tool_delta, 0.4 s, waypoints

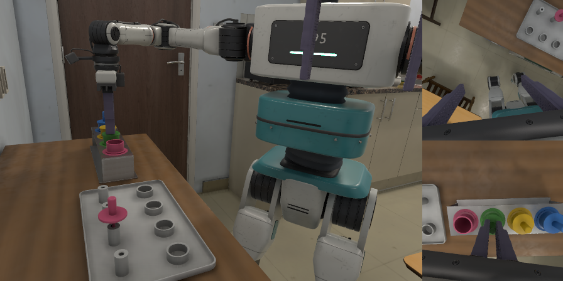R -277 253 826, 0 100 0, -26 0 96, 13. L 211 39 447, 0 100 0, -86 0 52, 128. Base. Camera 367, 2 32 95, 100 -5 0

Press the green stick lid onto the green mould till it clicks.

R500500498500500499523 L500500500 B500500500
